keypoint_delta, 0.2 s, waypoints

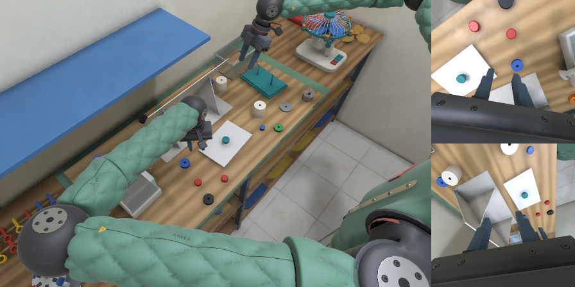R 116 713 869, -30 93 -20, 57 0 -82, 46. L -70 854 571, 0 100 1, -99 0 -10, 34. Base. Camera 1021, 0 82 57, 100 0 0

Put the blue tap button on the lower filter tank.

R504519483512504487522503506 L472483477500501508500501490 B500500500
